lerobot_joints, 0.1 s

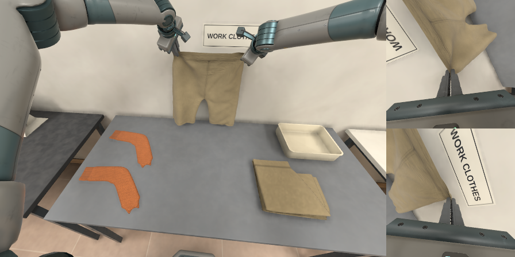R joints 120 22 -130 83 -124 41 -151, 912 -171 1299, 87 0 -50, 43 -53 73, 3. L joints 117 20 -121 68 86 -49 -58, 913 165 1299, 70 -1 -71, -66 38 -65, 4. Torso joints 831. Base. Head 6 45. Camera 139 8 1558, 70 7 -71, 10 -100 0
{"right_j1.pos": 120.2, "right_j2.pos": 22.1, "right_j3.pos": -130.0, "right_j4.pos": 82.7, "right_j5.pos": -124.4, "right_j6.pos": 40.9, "right_j7.pos": -150.8, "right_grip.pos": 2, "left_j1.pos": 117.1, "left_j2.pos": 19.6, "left_j3.pos": -121.2, "left_j4.pos": 68.2, "left_j5.pos": 86.4, "left_j6.pos": -49.3, "left_j7.pos": -57.5, "left_grip.pos": 3, "t1.pos": 830.8, "forward.pos": 0.0, "left.pos": 0.0, "turn_left.pos": 0.0, "pan.pos": 5.7, "tilt.pos": 44.7}

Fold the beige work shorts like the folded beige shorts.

{"right_j1.pos": 120.2, "right_j2.pos": 22.2, "right_j3.pos": -130.0, "right_j4.pos": 82.8, "right_j5.pos": -124.7, "right_j6.pos": 41.0, "right_j7.pos": -150.5, "right_grip.pos": 4, "left_j1.pos": 117.1, "left_j2.pos": 19.6, "left_j3.pos": -121.2, "left_j4.pos": 68.3, "left_j5.pos": 86.2, "left_j6.pos": -49.3, "left_j7.pos": -57.4, "left_grip.pos": 5, "t1.pos": 830.8, "forward.pos": 0.0, "left.pos": 0.0, "turn_left.pos": 0.0, "pan.pos": 5.6, "tilt.pos": 44.7}
